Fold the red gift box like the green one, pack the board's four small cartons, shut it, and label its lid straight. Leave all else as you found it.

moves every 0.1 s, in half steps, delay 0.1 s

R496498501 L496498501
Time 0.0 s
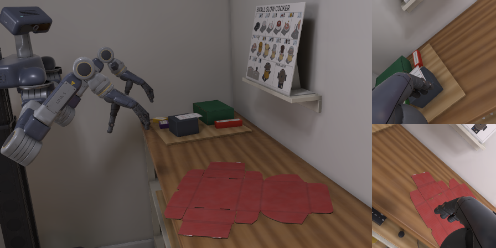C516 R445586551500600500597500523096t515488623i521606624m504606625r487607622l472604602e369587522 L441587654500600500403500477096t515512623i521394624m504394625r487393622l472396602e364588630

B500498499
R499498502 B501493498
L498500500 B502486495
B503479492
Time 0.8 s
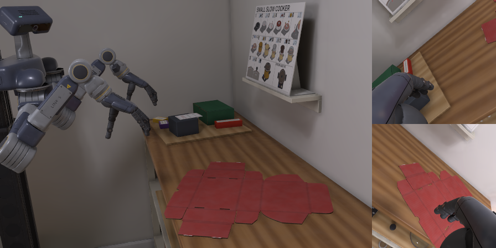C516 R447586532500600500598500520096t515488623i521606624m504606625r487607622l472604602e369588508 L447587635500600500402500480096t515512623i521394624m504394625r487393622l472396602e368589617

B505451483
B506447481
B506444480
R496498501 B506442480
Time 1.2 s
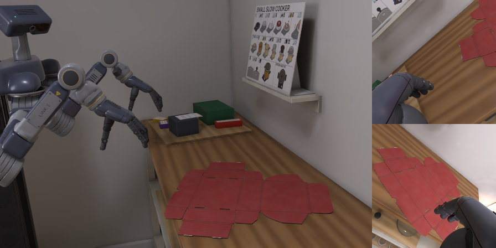C516 R448586501500600500599500513096t515488623i521606624m504606625r487607622l472604602e369588479 L455587603500600500401500487096t515512623i521394624m504394625r487393622l472396602e375589587

B506441479
B506441479
B506441479
B506442479
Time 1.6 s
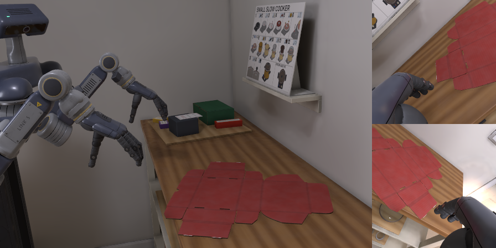C516 R448586472500600500600500508096t515488623i521606624m504606625r487607622l472604602e368588459 L460587574500600500400500492096t515512623i521394624m504394625r487393622l472396602e379589566

B506444480
B506447481
B505450483
B505454484
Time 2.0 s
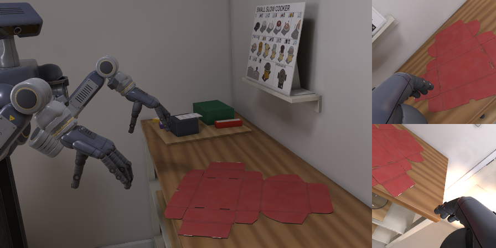C516 R445586442500600500600500502096t515488623i521606624m504606625r487607622l472604602e365587433 L463587543500600500400500498096t515512623i521394624m504394625r487393622l472396602e382589540

B505460486
B504466487
B503471489
B502478492
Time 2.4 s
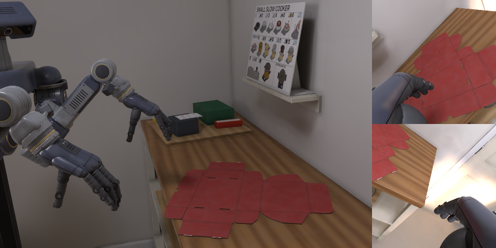C516 R442586421500600500600500498096t515488623i521606624m504606625r487607622l472604602e361587414 L465587521500600500400500502096t515512623i521394624m504394625r487393622l472396602e384589520

B502485495
B501492497
hold
hold
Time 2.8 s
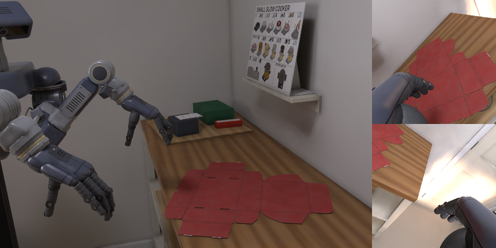C516 R441586414500600500600500496096t515488623i521606624m504606625r487607622l472604602e360587407 L465587514500600500400500504096t515512623i521394624m504394625r487393622l472396602e384589512

hold
hold
hold
hold
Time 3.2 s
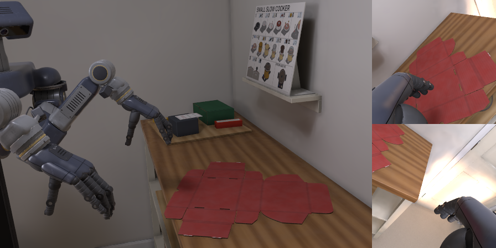C516 R441586414500600500600500496096t515488623i521606624m504606625r487607622l472604602e360587407 L465587515500600500400500504096t515512623i521394624m504394625r487393622l472396602e384588512

L499498502
hold
hold
hold
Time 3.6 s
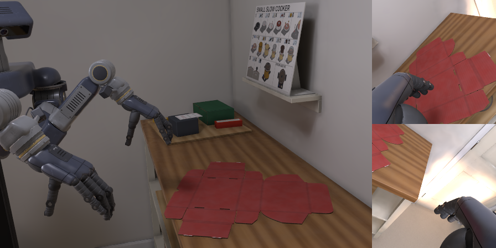C516 R441586414500600500600500496096t515488623i521606624m504606625r487607622l472604602e360587407 L465587514500600500400500504096t515512623i521394624m504394625r487393622l472396602e384588512

L498498500
L503494497500502498500
L512484491499506494500e515498502
L522470482498510490500e526498504
L530460474497514486500e534496506
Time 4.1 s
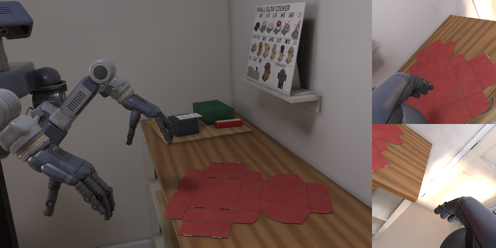C516 R441586414500600500600500496096t515488623i521606624m504606625r487607622l472604602e360588407 L467585512503600500400503507096t515512623i521394624m504394625r487393622l472396602e387588513

L537450466497518482500e544496509
L542442460497522480500e553494513
L544438456498526478500e560492518
L548438453502530477500e566490522
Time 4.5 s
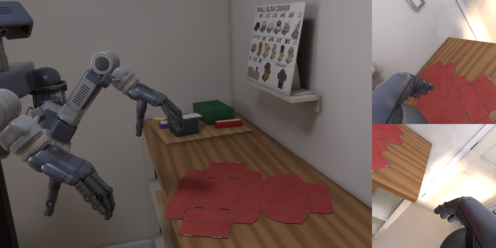C516 R441586414500600500600500496096t515488623i521606624m504606625r487607622l472604602e360587407 L477573504516599497404516521096t515512623i521394624m504394625r487393622l472396602e398586515

L550440452504532476500e574490531
L551448456507532480500e580488539
L550464460512532482500e582488547
L552482468515530486500e582488555
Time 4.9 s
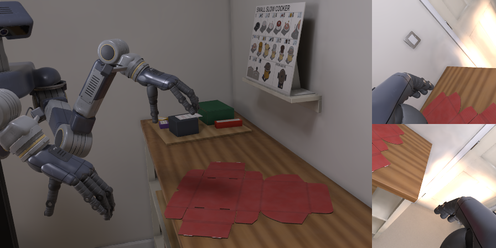C516 R441586414500600500600500496096t515488623i521606624m504606625r487607622l472604602e360587407 L487562494529596497413528542096t515512623i521394624m504394625r487393622l472396602e411584521

L557502481518528491500e580486564
L562524499520526499500e581482574
L567544520520522507500e575482582
L573564543518516514500e567482586
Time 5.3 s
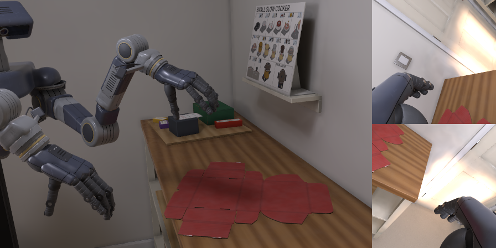C516 R441586414500600500600500496096t515488623i521606624m504606625r487607622l472604602e360588407 L502564490534594506427522565096t515512623i521394624m504394625r487393622l472396602e432580539

L575576566515508519500e559484594
L573584591514502523500e550484599
L570586614511496526500e542480599
L567584632504488526500e535480598
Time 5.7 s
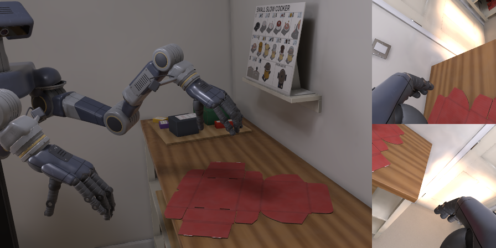C516 R441586414500600500600500496096t515488623i521606624m504606625r487607622l472604602e360588407 L516579503522596516429505570096t515512623i521394624m504394625r487393622l472396602e442577555

L557578644501484527500e524480595
L547570651498480525500e515480591
L536560650495476522500e510482580
L529550645494476518500e502484572
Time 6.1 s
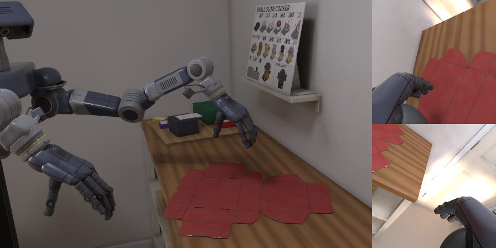C516 R441586414500600500600500496096t515488623i521606624m504606625r487607622l472604602e359588407 L529596534500598519422488562096t515512623i521394624m504394625r487393622l472396602e447573576

L520538635493476514500e500482564
L513530623492476510500e500486556
L506524606494480508500e497490544
L503518584495484505500e497494530
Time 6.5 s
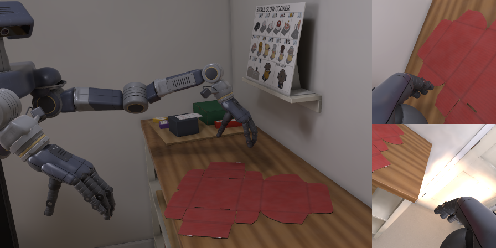C516 R441586414500600500600500496096t515488623i521606624m504606625r487607622l472604602e359588407 L534607566484598512413480545096t515512623i521394624m504394625r487393622l472396602e447569593

L501510560497488503500e499494519
L498504533499494502500e498492507
L496500516
hold
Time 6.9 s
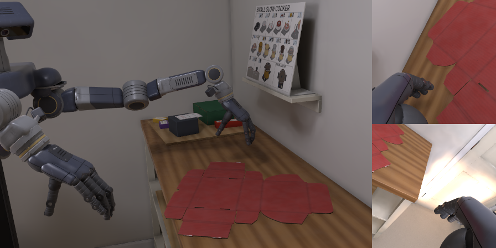C516 R441586414500600500600500496096t515488623i521606624m504606625r487607622l472604602e359588407 L534609577481598508411479539096t515512623i521394624m504394625r487393622l472396602e447568596

hold
hold
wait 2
L494498501
hold
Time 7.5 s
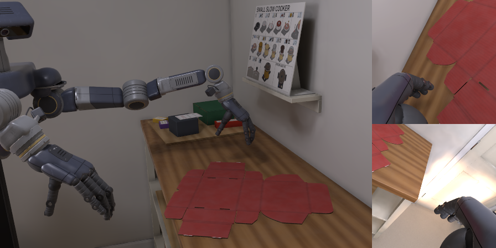C516 R441586414500600500600500496096t515488623i521606624m504606625r487607622l472604602e359588407 L534609577481598509411479540096t515512623i521394624m504394625r487393622l472396602e447568597

L494498501
hold
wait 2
Li499500500m500505500r500501500
Li497500500m500529496r500518501l500505503
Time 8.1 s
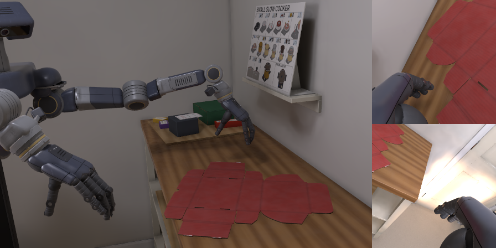C516 R441586414500600500600500496096t515488623i521606624m504606625r487607622l472604602e359588407 L534609577481598509411479540096t515512623i521394624m504394625r487393622l472396602e447569597

Li496500500m501553477r501548490l503533506
Li495500500m502552460r502562461l507560489
Lm502530456r502543450l507557460
Lm501510472r501517459l502529455
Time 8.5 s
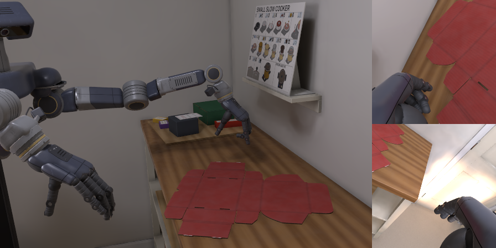C516 R441586414500600500600500496096t515488623i521606624m504606625r487607622l472604602e359588407 L534609577481598509411479540076t515512623i517395624m505446603r488443609l476432607e447569597

Lm500501489r501502484l500504472
Lm500501497l500498489
Lr500500496
Ll501500497
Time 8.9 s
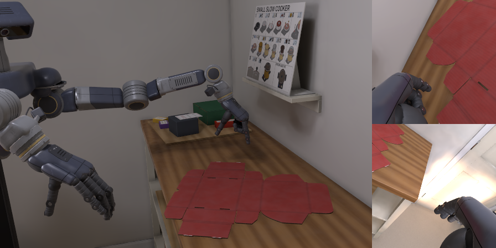C516 R441586414500600500600500496096t515488623i521606624m504606625r487607622l472604602e359588407 L534609577481598509411479540072t515512623i515395624m506456575r490460570l478461561e447569597

Lr500500498
Ri499500500m500493500r500499500 Lr500500499
Ri497500500m500467494r500480501l501492504
Ri495500500m501445473r501448487l503463506
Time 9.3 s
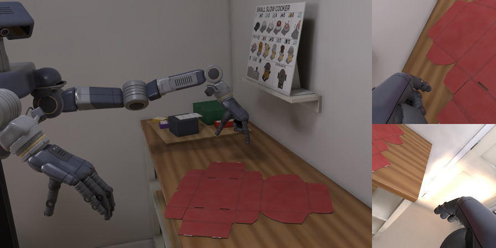C516 R441586414500600500600500496096t515488623i521606624m504605625r487606622l472604602e359588407 L534609577481598509411479540072t515512623i515395624m506457575r490460567l479461560e447569597

Ri495500500m502450457r502438457l507439486
Rm502473461r502459447l506447460
Rl504474456
Rm501497492r501499488l500497474
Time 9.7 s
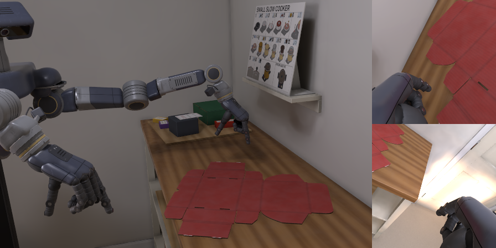C516 R441586414500600500600500496072t515488623i515605624m506545585r489541583l478543589e359588407 L534609577481598509411479540072t515512623i515395624m506457575r490460566l479461559e447569597

Rm500499495r500500498l500500492
Rm500500496r500500498l501500498
Rr500500496l501500496
Rr500500498l500501497
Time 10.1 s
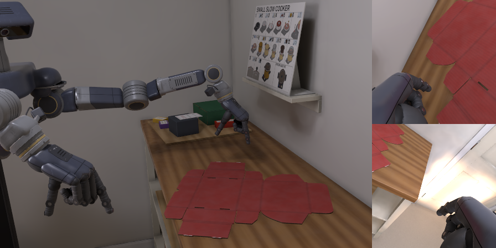C516 R441586414500600500600500496072t515488623i515605624m506543575r490540569l479538563e359588407 L534609577481598509411479540072t515512623i515395624m506457575r490460566l479461559e447569597

Rr500500498l500500498
R509502512l500500499
R544514544501500504500 L497498505500498498500
R577524575500500506500
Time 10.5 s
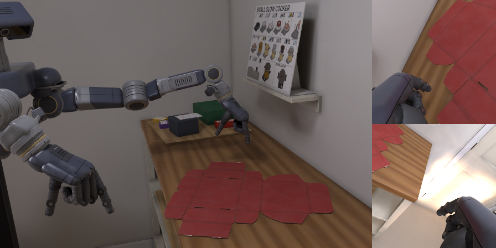C516 R442586415500600500600500496072t515488623i515605624m506543574r490540566l479539560e360588407 L534609577481598509411479540072t515512623i515395624m506457575r490460566l479461559e447569597

R591526588500502508500e589476494
R591528588500502508500 L499502502
R588528587500500506500 L496500501498500500500
R586526585500500506500
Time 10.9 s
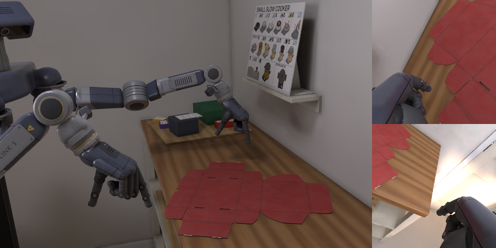C516 R461592432493600501600507495072t515488623i515605624m506543574r490540566l479539560e379583406 L534609578481598508410480539072t515512623i515395624m506457575r490460566l479461559e446569598

R586526585500502506500
R588528587500502506500e603480538
R588528587500500506500e601480548
R588526585500500506500e595484556
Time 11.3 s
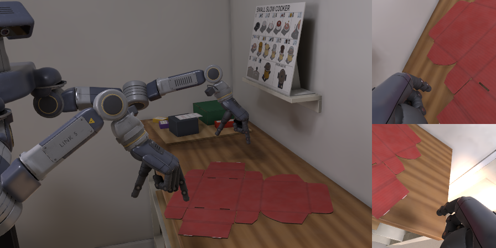C516 R482600453487599501599513495072t515488623i515605624m506543574r490540566l479539560e408578415 L534609577481598508410480539072t515512623i515395624m506457575r490460566l479461559e446570598

R588528585501502506500e594488569
R588528585501502506500e588488577
R588526585500500506500
R577524573499500504500
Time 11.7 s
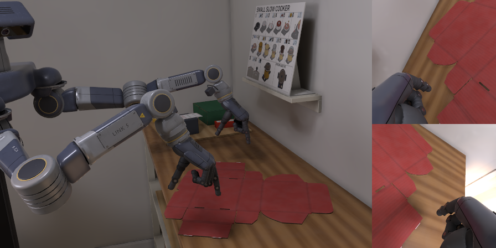C516 R502606472481598501598519494072t515488623i515605624m506543574r490540566l479539560e427575432 L534609578481598508410480539072t515512623i515395624m506457575r490460566l479461559e446570598

R541512541
R509502510
hold
hold
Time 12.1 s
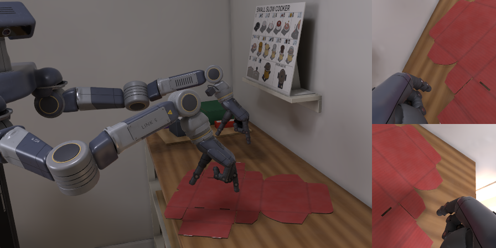C516 R510609480479598501598521494072t515488623i515605624m506543574r490540566l479539560e432574438 L534609578481598508410480539072t515512623i515395624m506457575r490460566l479461559e446570598

hold
hold
hold
R498500500
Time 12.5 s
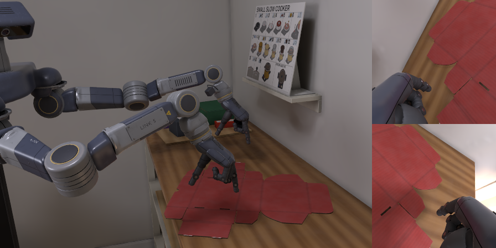C516 R510609480479598501598521494072t515488623i515605624m506543574r490540566l479539560e432574438 L534609578481598508410480539072t515512623i515395624m506457575r490460566l479461559e446570598

R498508500e503508503 L494508501e500506494
R498524500e503524503 L494524501e500522494
R498540500e503538503 L496540501e500536494
R498548500e501546504 L498548499e501544496
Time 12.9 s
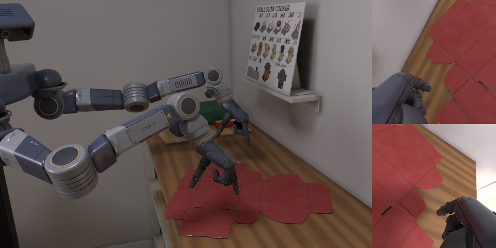C516 R510611480480598501598521494072t515488623i515605624m506543574r490540566l479539560e432577438 L534611578481598508410480539072t515512623i515395624m506457575r490460566l479461559e446572599

R498546499e501546504 L496548499e503544495
R498538499e501540504 L494540501e503538495
R496526501e503530503 L494526501e502526493
R496512501e505518505 L496510499e502514491
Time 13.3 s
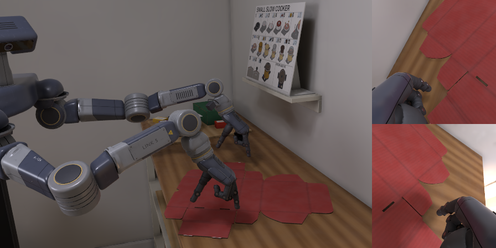C516 R510622480479598501598521494072t515488623i515605624m506543574r490540566l479539560e431586438 L534622578481598508410480539072t515512623i515395624m506457575r490460566l479461559e446582599

L496500499
hold
hold
hold
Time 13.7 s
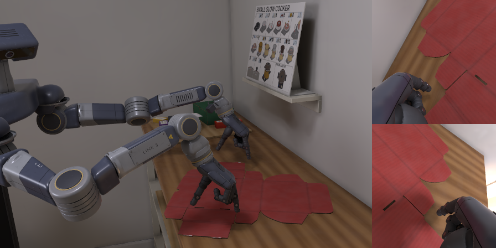C516 R510623480479598501598521494072t515488623i515605624m506543574r490540566l479539560e432589438 L534623578481598508410480539072t515512623i515395624m506457575r490460566l479461559e446584599

hold
hold
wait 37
R500520500 L497520497
R502540500 L497540495
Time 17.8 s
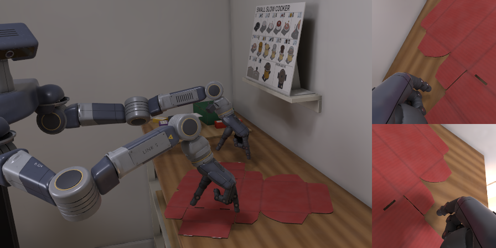C516 R510623480479598501598521494072t515488623i515605624m506543574r490540566l479539560e432589438 L534623578481598508410480539072t515512623i515395624m506457575r490460566l479461559e446584599

R502548500500502502500 L496550493
R500544502 L497542495502500500500
R495526505 L490524492
R490508509500498498500 L482506492
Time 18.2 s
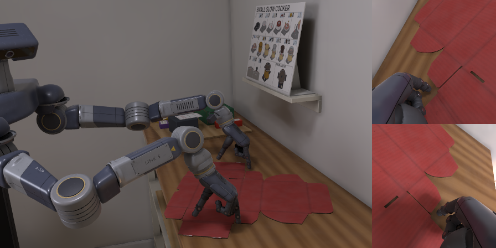C516 R511633480478598501597522493072t515488623i515605624m506543574r490540566l479539560e431594438 L534633576481598508410479539072t515512623i515395624m506457575r490460566l479461559e446590599

R485502508500494500500 L466502494500496500500
R482502503500490502500i501499501 L450502498500490500500
R481500497500488502500 L438500499500488502500i501501501
R480500495500488500500i501496502 L434500498500486502500
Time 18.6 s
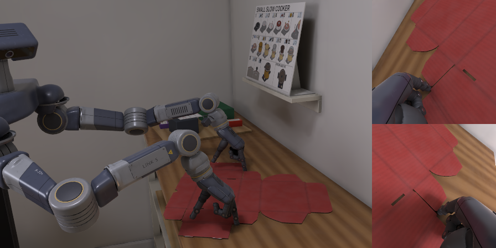C516 R509634481479598500598521497073t515488623i514608623m506543574r490540566l479539560e430595437 L528634575482598508409480536072t515512623i515393623m506457575r490460566l479461559e443597606

R480500493500486500500 L435500498499486502500i501503501e473530540
R479500491500486502500i502498501 L435500498499486502500
R482500492500486502500 L435502498500488502500i501501500
R482500492500486502500 L440502499500488502500i501499500
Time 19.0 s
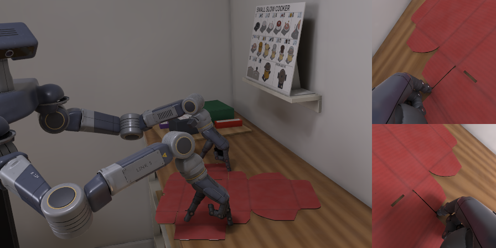C516 R505634479480598498598520507072t515488623i515606623m506543574r490540566l479539560e427597434 L514634575481598505405480526070t515512623i515397624m506457575r490460566l479461559e436605616

Ri501497501 L463500499i502498499
Li501497499
Ri500497501 Li501498499
Li501497499
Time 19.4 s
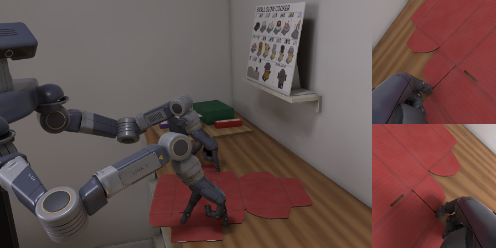C516 R503634478479598497597521513072t515488623i516606624m506543574r490540566l479539560e426598432 L506634574480598504404480520070t515512623i516397624m506457575r490460566l479461559e433609620

Li501496499
B500499501
Li501496499 B496492507
Li500497499 B491479519
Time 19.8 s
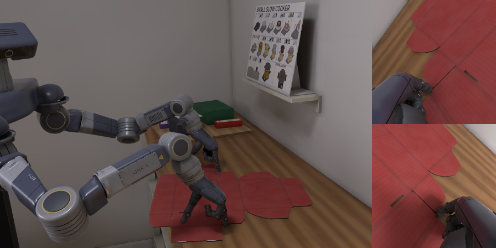C516 R503634478479598497597521513072t515488623i515606624m506543574r490540566l479539560e426598432 L506634574480598504404480520071t515512623i516395624m506457575r490460566l479461559e433609620

B485465532
B481455541
L494498493i500503501 B478450545
Li500504501 B478450545
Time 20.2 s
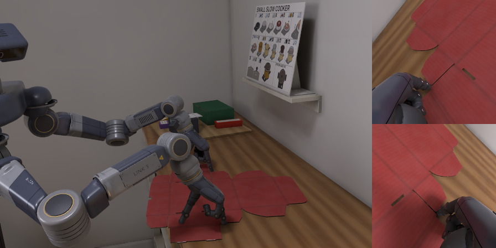C516 R500634478480598495595521523072t515488623i515606624m506543574r490540566l479539560e429598422 L493634574480598502403480510073t515512623i515391622m506457575r490460566l479461559e413609610

Li500503501 B481455541
Li500502501 B485464533
R501502504i501498500 B491478521
Ri501498500 B497492509
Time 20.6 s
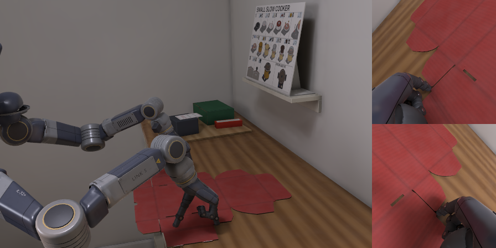C516 R497634477480598493592521533072t515488623i515605624m506543574r490540566l479539560e432598416 L480634572479598500402479500072t515512623i515393623m506457575r490460566l479461559e399609601

Li500502501
Ri501497501
Ri501496501
Ri502495502
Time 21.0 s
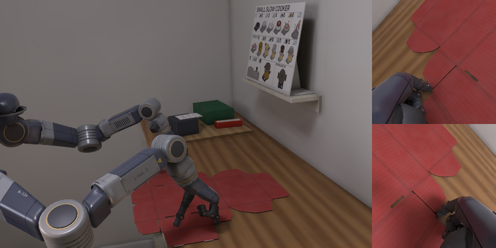C516 R498634478481598493592521534071t515488623i515604624m506543574r490540566l479539560e433598416 L479634573480598500402480499071t515512623i516395624m506457575r490460566l479461559e397609600

Ri502494502
Ri501492503
Ri501491503
Ri501490502
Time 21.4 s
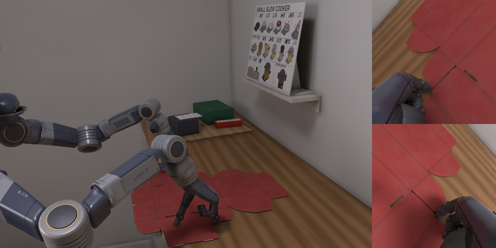C516 R497634478481598493592520534070t515488623i516603624m506543574r490540566l479539560e432598416 L479634572480598500402480498072t515512623i515394624m506457575r490460566l479461559e397609600

Ri501491502
R498500499500500500500 L498498500500500500500
hold
R498500499
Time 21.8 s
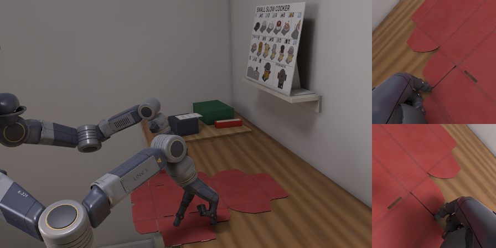C516 R497633478481598493592520534067t515488623i516596626m506543574r490540566l479539560e432598415 L479634572480598500402480499072t515512623i515394624m506457575r490460566l479461559e397609600

Ri500498500 L498500499
hold
Ri499499500
hold
Ri499499500
hold
Ri499500500
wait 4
Ri500501500
hold
hold
Ri500502499
